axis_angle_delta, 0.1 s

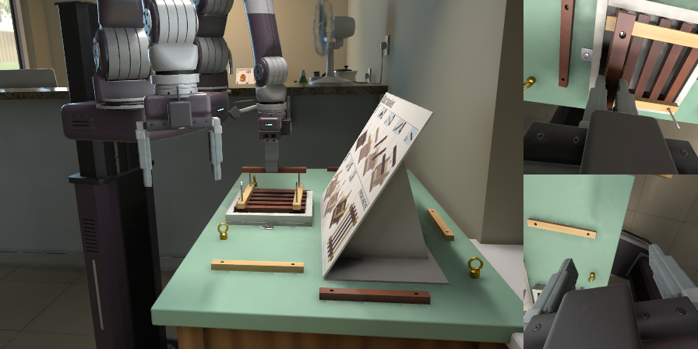R 304 -399 173, 1 0 -100, -82 -57 -1, 94. L 315 2 95, 0 0 -100, 21 -98 0, 15. Base. Camera 647 -975 338, -34 91 -25, 94 34 -2

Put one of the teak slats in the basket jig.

right position: 0.0 0.0 0.0
left position: 0.0 0.1 -0.5; gripper: 0.0
base: 0.0 0.0 0.0
